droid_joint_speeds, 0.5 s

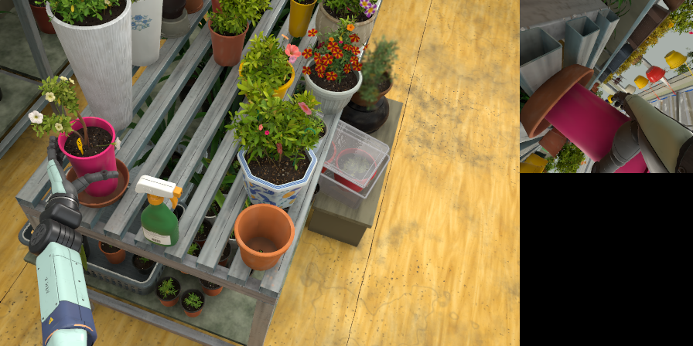R joints -4 80 -54 52 -71 24 40, 769 -404 120, -7 -100 -3, 99 -7 -9, 96, tips 16 -31 111, 21 124 113, 4 119 117, -12 120 113, -29 120 90. Camera 172 61 1053, 22 -55 -81, -88 -48 8

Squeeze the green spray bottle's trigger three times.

[-0.33, -0.03, -0.23, 0.39, -0.14, -0.13, 0.46, 0.00, 0.001, 0.008, 0.007, 0.000, -0.004, 0.003, 0.000, 0.000, 0.000, 0.000, 0.000, 0.000, 0.000, 0.000, 0.000]
